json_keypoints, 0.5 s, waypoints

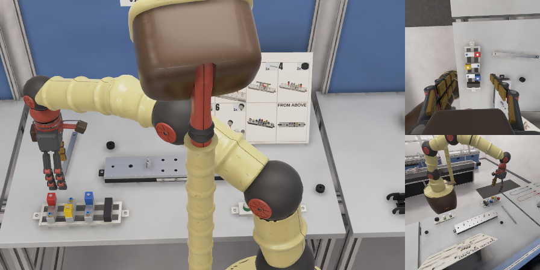R 434 529 204, 0 0 -100, 100 -5 -1, 92. Base. Camera -616 262 1386, 69 -8 -72, -10 -99 1
{"arm": {"points": [434.8, 529.0, 323.6, 378.3, 532.1, 203.9, 490.1, 526.8, 203.4]}, "base": [0.0, 0.0, 0.000]}

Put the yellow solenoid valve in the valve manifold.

{"arm": {"points": [434.6, 527.2, 197.7, 378.5, 530.0, 77.7, 490.3, 523.7, 77.7]}, "base": [0.1, 0.1, 0.000]}
